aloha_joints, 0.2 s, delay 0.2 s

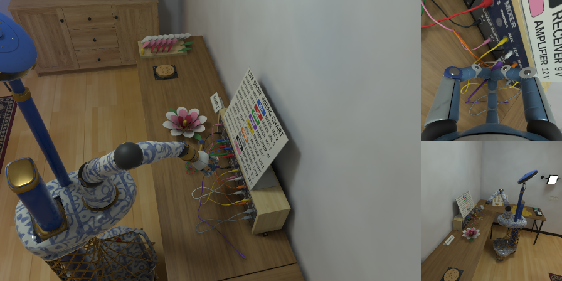R joints 66 39 64 123 70 -31 -28, 582 -134 198, 64 -16 -75, 15 -93 33, 1, tips 0 -9 133, 5 3 130, -8 6 133. Torso joints 590. Base. Camera 28 -902 1430, 38 56 -74, 86 -51 5
[1.154, 0.678, 1.113, 2.152, 1.222, -0.534, -0.480, 0.01, 0.000, -0.009, 0.133, 0.005, 0.003, 0.130, -0.008, 0.006, 0.133, 0.590, 0.000, 0.000, 0.000]

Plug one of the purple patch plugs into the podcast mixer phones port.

[0.905, 0.874, 1.047, 2.062, 1.051, -0.752, -0.279, 0.00, 0.000, -0.002, 0.128, -0.002, -0.001, 0.125, 0.003, -0.002, 0.125, 0.589, 0.000, 0.000, 0.000]
